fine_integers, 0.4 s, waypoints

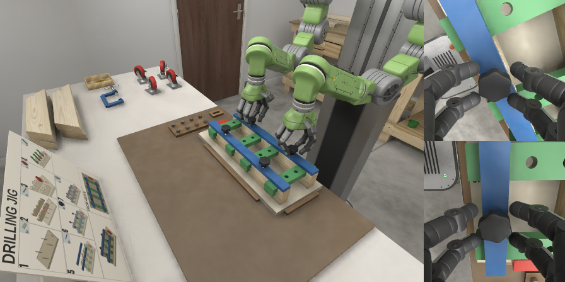R 464 -72 984, 0 0 -100, 100 2 0, 30, tips 18 -23 146, 18 23 147, -18 23 147, -18 -23 147. L 463 137 983, -1 0 -100, 90 -43 0, 29, tips 19 23 146, 18 -23 146, -18 -22 146, -18 22 146. Base. Camera 997 521 1481, -40 -68 -61, -85 52 -1
46383,-7233,98378,22009,22389,-31,3038,1822,-2327,14643,1842,2311,14683,-1842,2324,14683,-1842,-2317,14665,46336,13660,98256,-26542,-16771,94,2939,1851,2287,14615,1842,-2253,14612,-1842,-2232,14590,-1842,2247,14591,0,0,0

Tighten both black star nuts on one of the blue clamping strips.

46362,-7149,98376,9457,29925,64,2922,1824,-2229,14661,1842,2252,14690,-1842,2336,14659,-1842,-2320,14637,46408,13727,98363,-16100,-26986,69,2905,1852,2237,14671,1842,-2259,14652,-1842,-2296,14630,-1842,2263,14668,-33,11,0
